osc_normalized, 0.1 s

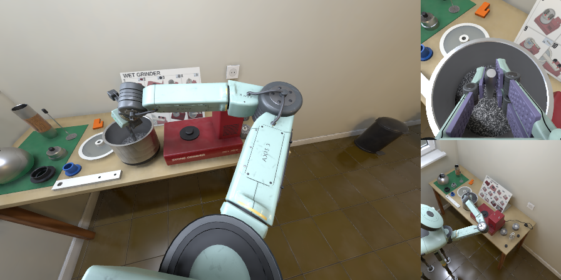R 620 410 976, 36 63 -69, 87 -49 0, 14. Base. Head 8 47. Camera 236 12 1343, 67 9 -73, 14 -99 0

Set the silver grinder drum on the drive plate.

[-0.001, -0.007, 0.136, 0.002, 0.004, -0.047, 0.98, 0.000, 0.000, 0.000, 0.000, 0.000]
